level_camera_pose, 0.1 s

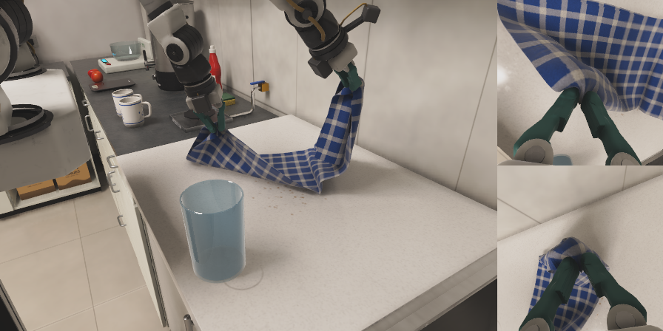R 192 178 674, 55 77 33, 42 9 -90, 4. L -87 289 754, 24 96 16, 97 -23 -11, 3. Camera 430, -2 47 88, 100 5 0
R548545419555577533542509410004 L478572438524596516597477489003

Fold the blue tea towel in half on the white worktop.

R553545410558575532516528405006 L478563454532592521590477464005
